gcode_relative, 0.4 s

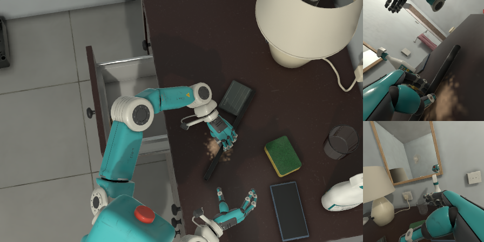R 354 106 1017, 33 90 -28, 94 -28 21, 63, tips 10 -8 81, 14 69 82, 3 70 83, -8 70 80, -19 69 68. L 379 275 797, 16 -41 -90, -50 75 -43, 8, tips 11 -20 82, 13 -39 83, 3 -36 83, -8 -33 80, -18 -43 72. Camera 158 -153 2364, 7 31 -95, 98 -18 2

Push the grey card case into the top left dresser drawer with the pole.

T2 G91 G1 X-38.3 Y25.4 Z0.3 A0.7 B1.1 C11.4 S0.0
